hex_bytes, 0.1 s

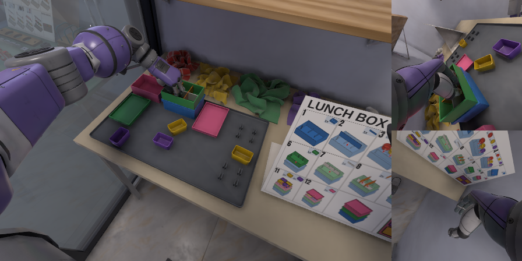R 327 286 -8, -9 55 -83, 68 64 36, 46, tips 15 16 124, 21 78 125, 4 78 125, -12 79 122. L -77 479 518, 19 96 18, -88 9 48, 0, tips 15 -41 124, 23 -53 125, 6 -53 125, -10 -43 56. Base. Head 24 54. Camera 568, 0 81 59, 100 0 0

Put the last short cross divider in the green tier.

800800800800800800853800800800800800800800800800800800800800800800800800800FFF80084380F8007D980E7FD7D980F800800800800800800800800
